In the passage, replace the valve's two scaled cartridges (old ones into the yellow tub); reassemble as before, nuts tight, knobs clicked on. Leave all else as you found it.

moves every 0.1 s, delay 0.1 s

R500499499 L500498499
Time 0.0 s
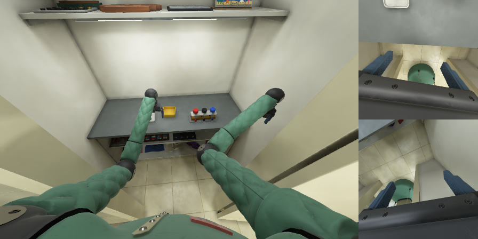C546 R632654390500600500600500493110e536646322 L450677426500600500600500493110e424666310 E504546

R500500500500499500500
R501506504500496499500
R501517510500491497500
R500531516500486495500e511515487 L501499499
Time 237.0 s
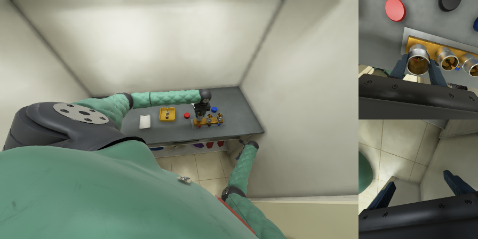C556 R642779338500600500578500562110e565675249 L540693388500600500599500514046e415632369 E534555

hold
L500504500
hold
L499504499
hold
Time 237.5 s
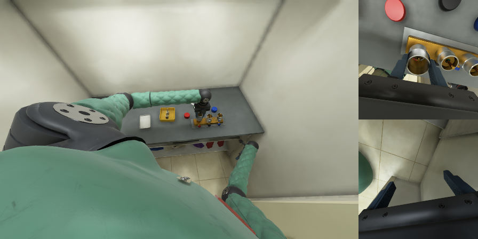C556 R642779338500600500578500562110e565675249 L540693389500600500599500514046e415632369 E534555

L499503498
hold
L500503499
L501503499
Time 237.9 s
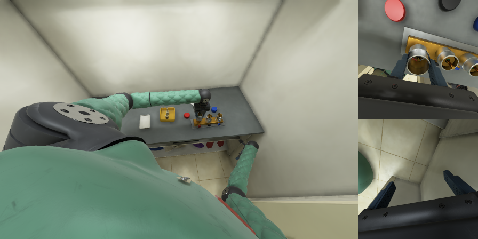C556 R642779338500600500578500562110e565675249 L539693388500600500599499514046e415632369 E534555

hold
hold
L499504498
L498504498
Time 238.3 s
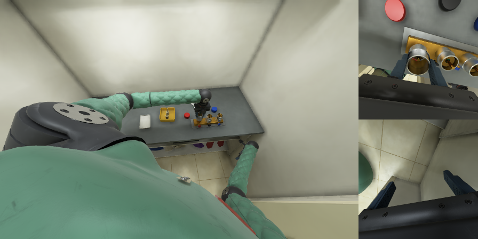C556 R642779338500600500578500562110e565675249 L540693388500600500599500514046e415632369 E534555

L498503497
L499503497
L500503496
L501503496
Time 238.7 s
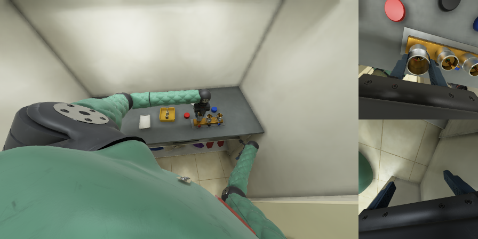C556 R642779338500600500578500562110e565675249 L539693388501600501599499514046e414632369 E534555

L502503497
L502503498
L502503499
L501503500
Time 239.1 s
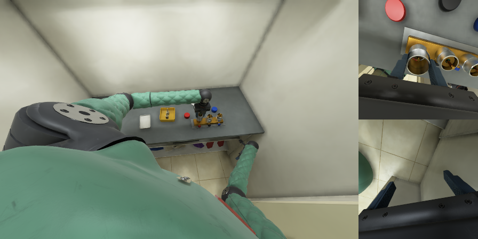C556 R642779338500600500578500562110e565675249 L540693388500600500599500514046e416632369 E534555

hold
L499500500
L498498499
L498497498
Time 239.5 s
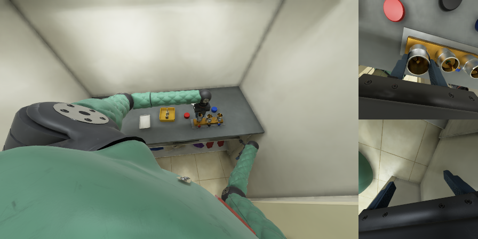C556 R641779338500600500578500562110e565675248 L539694388500600500599500514046e415632368 E534555

L498497497
hold
L500499498
L501499498
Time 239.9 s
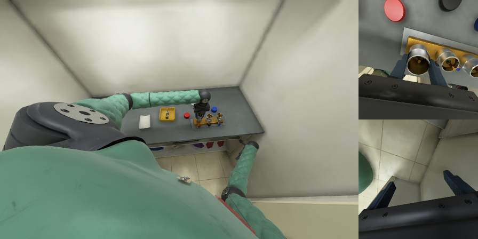C556 R641779338500600500578500562110e565675248 L539694388500600500599500514046e414632368 E534555

hold
hold
hold
L500506498
L500514498
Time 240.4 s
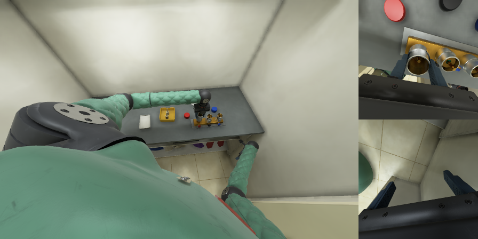C556 R641779338500600500578500562110e565675248 L539694388500600500599500514046e415632368 E534555

L500518498e507505499
L500517499
L500512499
L500507498
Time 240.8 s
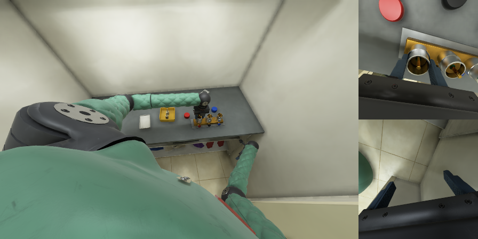C556 R641779338500600500578500562110e565675248 L539702388500600500599500514046e416634367 E534555

hold
hold
hold
L500499498500500500526
hold
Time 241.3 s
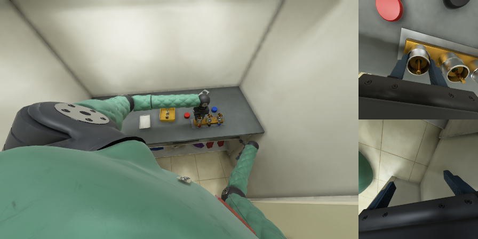C556 R641779338500600500578500562110e565675248 L539703388500600500599500514046e416634367 E534555

hold
L500498499
hold
hold
L500490499500503500500
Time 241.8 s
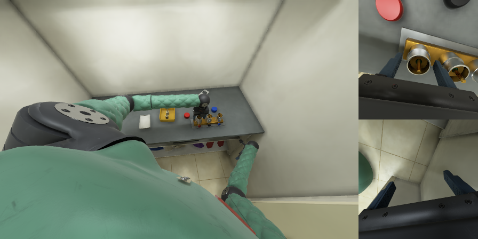C556 R641779338500600500578500562110e565675248 L539703388500600500599500514072e416634367 E534555

L500474499500508500500
L501465505500512500500
L503468515500513500500
L505478529500513500500
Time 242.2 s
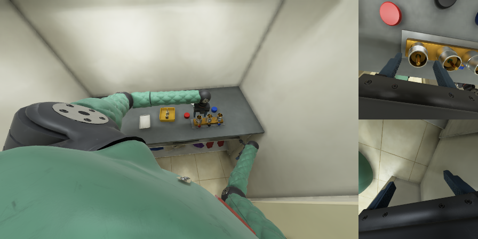C556 R642779338500600500578500562110e565675249 L540692391500600500600500499072e415629371 E534555

L507491542500513500500
L507500550500513500500e521488515
L507505552500512500500e524489514
L507508552501513500500
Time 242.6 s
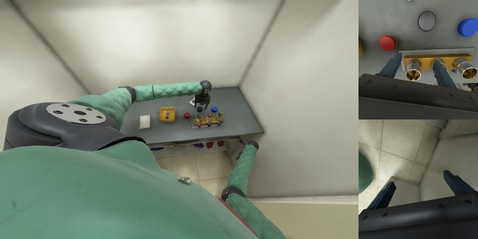C556 R641779338500600500578500562110e565675248 L542691412500600499598500480072e422624377 E534555

L507510550501513500500
L507512550501513500500
L508513551501513500500
L507515551501513500500
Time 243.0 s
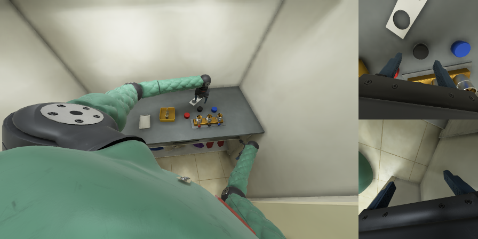C556 R641779337500600500578500562110e564675248 L545696431500600499593500464072e429622379 E534555

L507516550501513500500
L507518548501513500500
L507520547501513500500e553494506
L506520542501513500500
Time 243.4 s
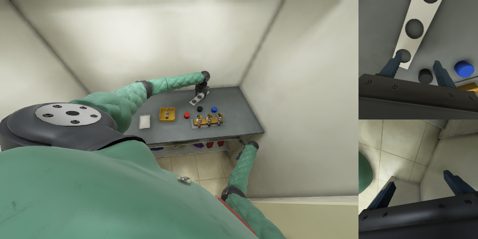C556 R641779337500600500578500562110e564675248 L548704453500600499584500446072e444621382 E534555

L504517531501512500500
L502513518501510500500
L501505506
hold
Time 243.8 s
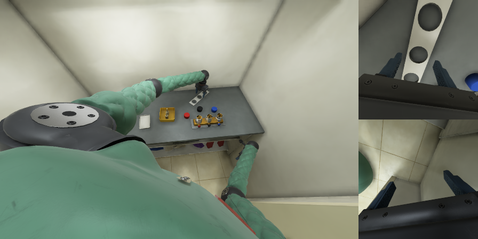C556 R641779337500600500578500562110e563676247 L549711465499600499575500433072e459618383 E534555

hold
hold
L501507498500500500510
L501515497
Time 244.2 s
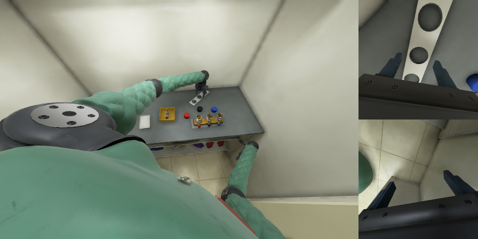C556 R641779337500600500578500562110e564676248 L550712465500600500575500434072e459619383 E534555

L500518497
L500514498501500500500
L500507498
hold
